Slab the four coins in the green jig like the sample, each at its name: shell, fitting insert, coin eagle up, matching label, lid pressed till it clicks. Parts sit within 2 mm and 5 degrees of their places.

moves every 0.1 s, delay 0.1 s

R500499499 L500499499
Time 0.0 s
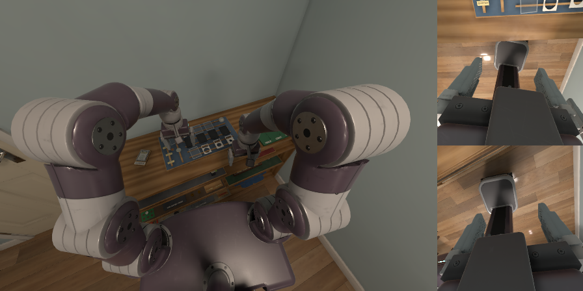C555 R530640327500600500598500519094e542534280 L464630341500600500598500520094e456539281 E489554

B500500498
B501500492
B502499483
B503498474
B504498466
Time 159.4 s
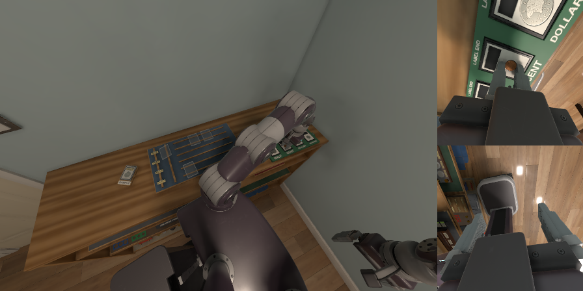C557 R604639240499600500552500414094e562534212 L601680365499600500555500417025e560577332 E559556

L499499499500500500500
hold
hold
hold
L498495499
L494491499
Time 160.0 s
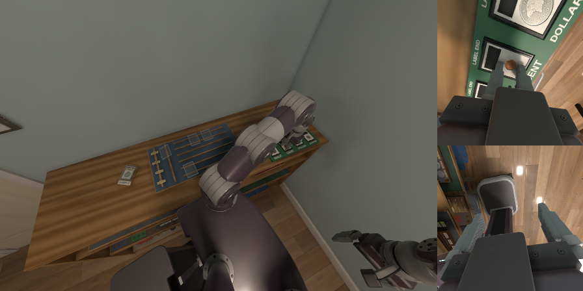C557 R604639240499600500552500414094e562534212 L600679365499600500555500417025e560576332 E559556

L484486499500497500500
L471484498500494500521
L458484497500491500500
L448486496500488500500
L442488496500487500500
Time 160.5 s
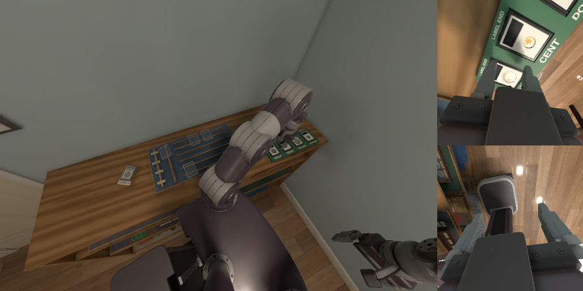C557 R604639240499600500552500414094e563534212 L584672364500600500565500424046e550564331 E559556

L440490496500487501500
L440492496500487501500
L440493496500487501500
L441494496500487501500
L440494496500487501500
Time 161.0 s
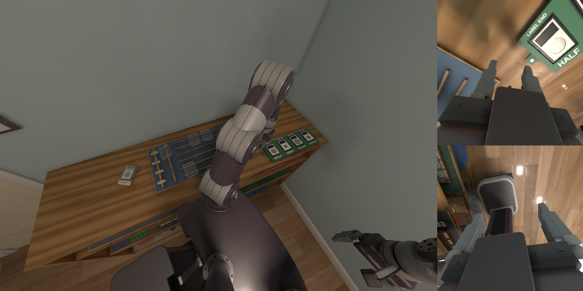C557 R604639240499600500552500414094e563534212 L554668363500600500581500441046e533553330 E559556

L440495496500487501500
L439496496500487501500
L439497496499487501500
L440497496500487501500
Re500501500 L440498496500487501500e468493502
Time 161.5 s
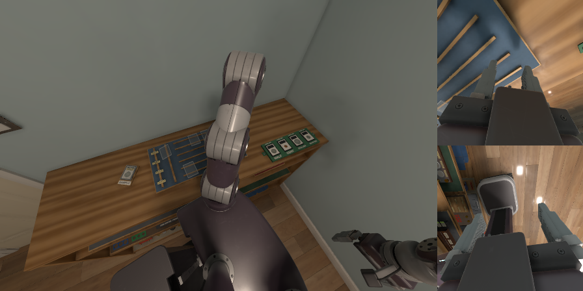C557 R604639240499600500552500414094e563534212 L520667361501600500593499463046e515547330 E559556

L439498496500487501500
L439499496500487501500
L439499496500487502500
L439499496500487502500
L440499496500488501500
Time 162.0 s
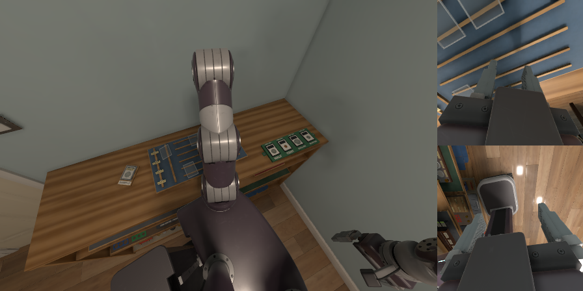C557 R604639240499600500552500414094e563534212 L492666359501600500599499484046e497546329 E559556

L440500496500488501500
L440501495500487502500
L439501496500487502500
L440501496500487501500
L440502496500487501500
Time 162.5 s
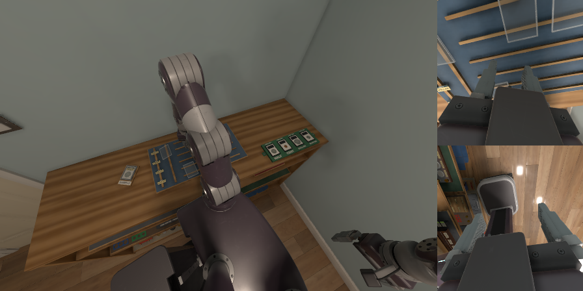C557 R604639240499600500552500414094e563534212 L462667357501600500600499506046e480550328 E559556

L440503495500487501500
L441504496499487501500
L440504496500487502500
L440506496500487502500
L443507496500488501500
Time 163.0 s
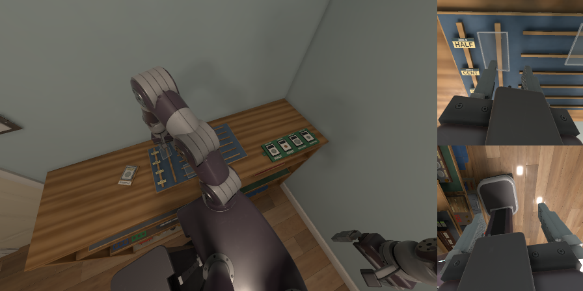C557 R604639240500600500552500414094e563534212 L431670355501600500596499529046e463558326 E559556

L451509496500489501500
L462510497500491501500
L477509498
L488507499500498501500
L496504500
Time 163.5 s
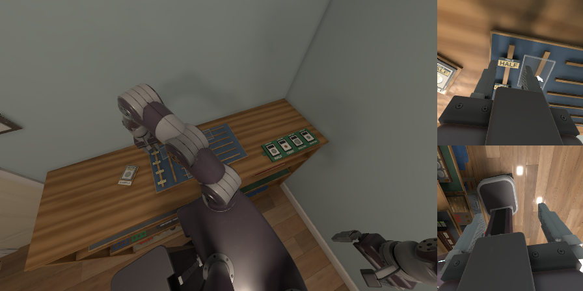C557 R604639240500600500552500414094e564534212 L414675354501600500591499541046e453567326 E559556

hold
hold
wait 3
L502499500
L503499500
hold
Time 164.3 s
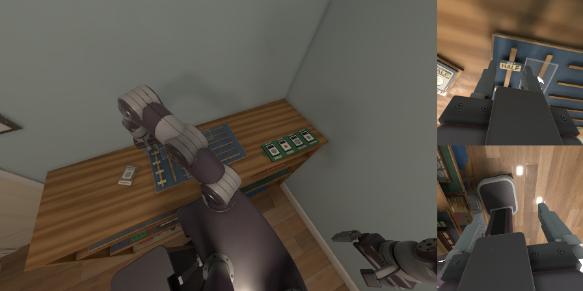C557 R604639240500600500552500414094e564534212 L414675355501600500591500541046e453568326 E559556

hold
hold
L501503499500500501500
L501507499
L501508500
L500506500
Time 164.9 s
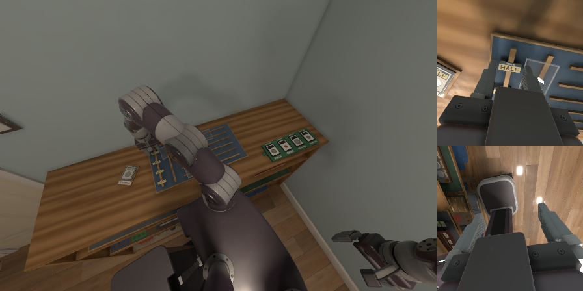C557 R604639240500600500552500414094e564534212 L414678354500600500591500541046e452569327 E559556

L500504500
hold
L501500499
hold
hold
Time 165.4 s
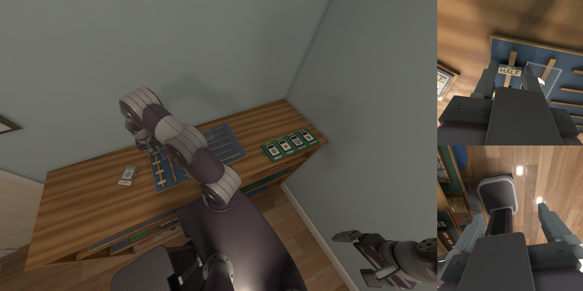C557 R604639240500600500552500414094e564534212 L414679354500600500591500541046e452570327 E559556

hold
L501499500500500500492
hold
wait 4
L502495499
L506491500
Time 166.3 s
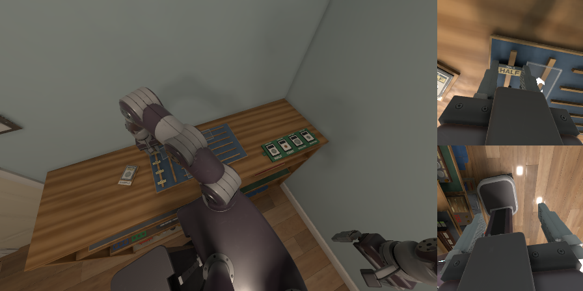C557 R604639240500600500552500414094e564534212 L414679354500600500591500541040e452570327 E559556

L516488501
L528488501
L541491502
L551495503
L556498503
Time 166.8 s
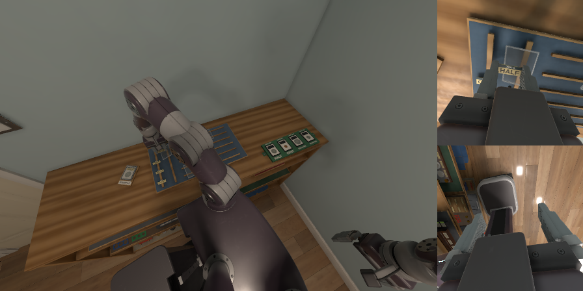C557 R604639240500600500552500414094e564534212 L430674356499600500591501541040e461561328 E559556

L557499503
L557499503
L557499503500501499500
L557499503
L557500503
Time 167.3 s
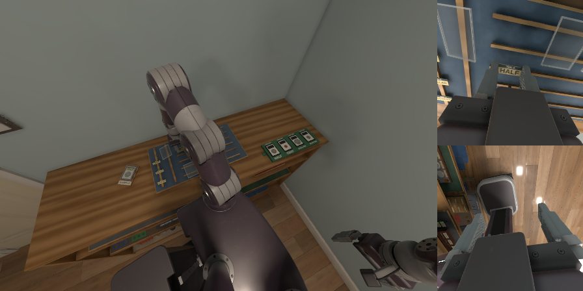C557 R604639240500600500552500414094e563534212 L459674358499600500591501541040e477555331 E559556

L557500503
L557499503
L557499503
L557499503
L557500503
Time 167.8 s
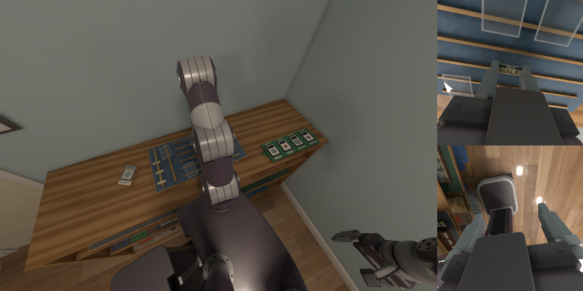C557 R604639240500600500552500414094e563534212 L488674359499600500591501541040e495552335 E559556

L557500503
L557499503
L557499503
L557499503
L557499503
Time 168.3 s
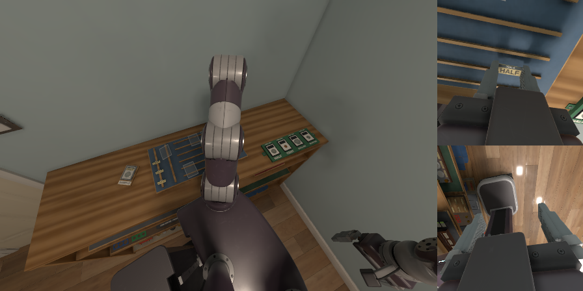C557 R604639240500600500552500414094e563534212 L517674361498600500591502541040e514552335 E559556

L557499503
L557500502
L557499503
L557499503
L557500503
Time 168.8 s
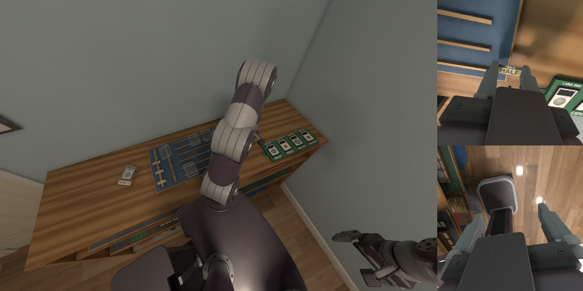C557 R604639240500600500552500414094e563534212 L546674363498600500591502541040e531556334 E559556

L557500503
L556499503500501499500
L555500503
L547503502
L537505502
